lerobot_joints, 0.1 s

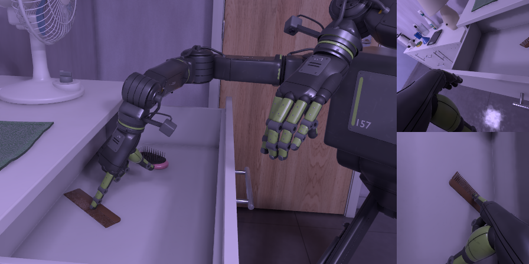R joints 90 54 -92 84 -107 83 -155, 524 -368 32, -40 -24 -88, 91 -1 -41, 88, tips 19 -13 123, 27 145 95, 5 36 68, -9 33 63, -27 34 56. L joints 111 16 -80 108 77 -100 89, 426 -16 229, 0 0 -100, -100 0 0, 96, tips 15 12 123, 21 -106 124, 4 -106 125, -13 -107 122, -28 -104 102. Torso joints 271. Camera 907 298 443, -62 -70 -35, -76 65 4
{"right_j1.pos": 90.1, "right_j2.pos": 53.9, "right_j3.pos": -91.5, "right_j4.pos": 84.1, "right_j5.pos": -106.7, "right_j6.pos": 82.9, "right_j7.pos": -155.3, "right_grip.pos": 92, "right_thumb_x.pos": 19.4, "right_thumb_y.pos": -12.8, "right_thumb_z.pos": 122.7, "right_index_x.pos": 26.6, "right_index_y.pos": 145.0, "right_index_z.pos": 95.4, "right_middle_x.pos": 5.2, "right_middle_y.pos": 35.6, "right_middle_z.pos": 68.5, "right_ring_x.pos": -9.0, "right_ring_y.pos": 33.4, "right_ring_z.pos": 62.7, "right_little_x.pos": -27.4, "right_little_y.pos": 34.1, "right_little_z.pos": 55.8, "left_j1.pos": 111.1, "left_j2.pos": 16.4, "left_j3.pos": -80.0, "left_j4.pos": 107.9, "left_j5.pos": 77.0, "left_j6.pos": -99.7, "left_j7.pos": 89.1, "left_grip.pos": 100, "left_thumb_x.pos": 15.0, "left_thumb_y.pos": 11.9, "left_thumb_z.pos": 123.1, "left_index_x.pos": 21.1, "left_index_y.pos": -105.6, "left_index_z.pos": 124.2, "left_middle_x.pos": 4.0, "left_middle_y.pos": -106.2, "left_middle_z.pos": 125.3, "left_ring_x.pos": -12.6, "left_ring_y.pos": -106.9, "left_ring_z.pos": 121.5, "left_little_x.pos": -28.2, "left_little_y.pos": -104.3, "left_little_z.pos": 102.2, "t1.pos": 271.0}

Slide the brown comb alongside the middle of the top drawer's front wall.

{"right_j1.pos": 90.1, "right_j2.pos": 53.7, "right_j3.pos": -91.6, "right_j4.pos": 83.9, "right_j5.pos": -106.6, "right_j6.pos": 83.1, "right_j7.pos": -155.4, "right_grip.pos": 93, "right_thumb_x.pos": 19.3, "right_thumb_y.pos": -13.2, "right_thumb_z.pos": 123.5, "right_index_x.pos": 26.7, "right_index_y.pos": 145.4, "right_index_z.pos": 94.6, "right_middle_x.pos": 5.2, "right_middle_y.pos": 39.1, "right_middle_z.pos": 64.9, "right_ring_x.pos": -10.2, "right_ring_y.pos": 36.9, "right_ring_z.pos": 59.1, "right_little_x.pos": -27.1, "right_little_y.pos": 36.2, "right_little_z.pos": 54.8, "left_j1.pos": 111.1, "left_j2.pos": 16.4, "left_j3.pos": -80.0, "left_j4.pos": 108.0, "left_j5.pos": 77.0, "left_j6.pos": -99.7, "left_j7.pos": 89.2, "left_grip.pos": 100, "left_thumb_x.pos": 15.0, "left_thumb_y.pos": 11.9, "left_thumb_z.pos": 123.1, "left_index_x.pos": 21.1, "left_index_y.pos": -105.6, "left_index_z.pos": 124.2, "left_middle_x.pos": 4.0, "left_middle_y.pos": -106.2, "left_middle_z.pos": 125.3, "left_ring_x.pos": -12.6, "left_ring_y.pos": -106.9, "left_ring_z.pos": 121.5, "left_little_x.pos": -28.2, "left_little_y.pos": -104.3, "left_little_z.pos": 102.2, "t1.pos": 271.0}
